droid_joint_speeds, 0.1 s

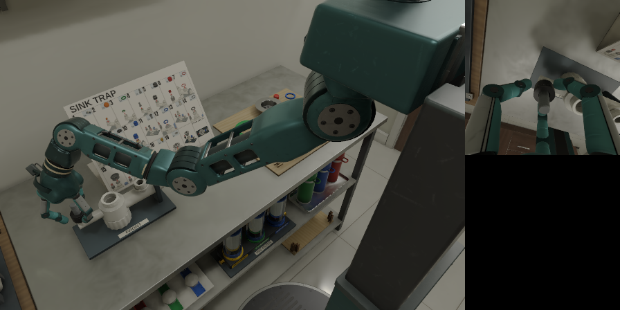R joints -40 46 67 27 -82 140, 490 412 118, 1 1 -100, -10 -99 -1, 43, tips 0 -30 152, 26 15 152, -25 15 152. Torso joints 654. Base. Camera -164 406 783, 58 -45 -68, -62 -78 -2

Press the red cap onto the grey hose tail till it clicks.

[0.00, 0.05, 0.10, -0.01, -0.13, 0.06, 0.71, 0.000, 0.000, 0.000, 0.000, 0.000, 0.000, 0.000, 0.000, 0.000, 0.000, 0.000, 0.000, 0.00]
